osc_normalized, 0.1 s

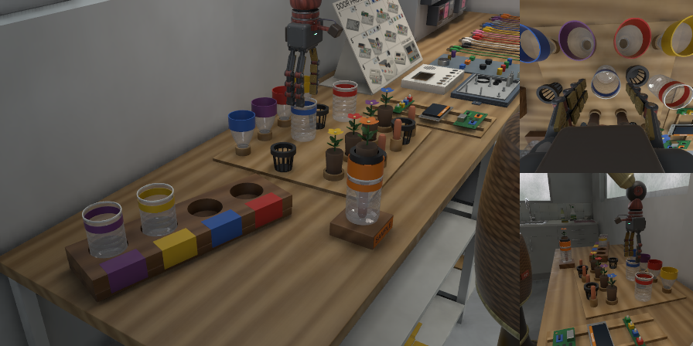R 708 67 131, 0 0 -100, 37 -93 0, 82. Base. Camera -304 927 614, 72 -51 -47, -59 -81 -3

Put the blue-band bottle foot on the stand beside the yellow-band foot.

[0.000, 0.002, -0.040, 0.000, 0.000, 0.000, -0.24, 0.000, 0.000, 0.000]
